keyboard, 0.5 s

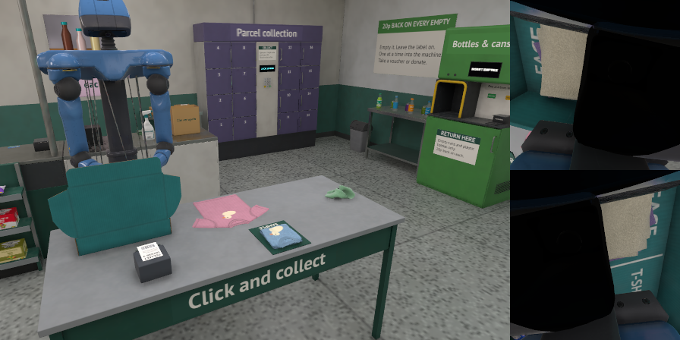R -626 790 1478, 8 99 -12, 44 -14 -89, 3. L -528 790 1526, 5 99 -13, -44 14 89, 3. Base. Camera 830, 0 34 94, 100 1 0

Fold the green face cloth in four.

R> a1 r10 w3 i2 j1 z31 L> a2 r10 w4 i3 j2 z31
